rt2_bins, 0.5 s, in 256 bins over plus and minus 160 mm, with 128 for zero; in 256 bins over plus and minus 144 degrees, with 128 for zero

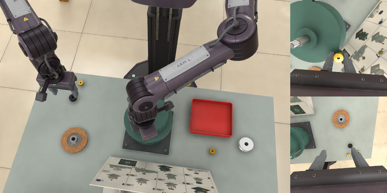R 469 -284 310, 0 0 -100, 1 -100 0, 65. L 542 8 231, 0 0 -100, 86 51 0, 24. Base. Camera 842 74 1178, -42 -8 -90, -16 99 -2

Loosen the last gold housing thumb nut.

0 128 128 128 128 128 128 104 128 128 128 128 128 158 164 128 128 128
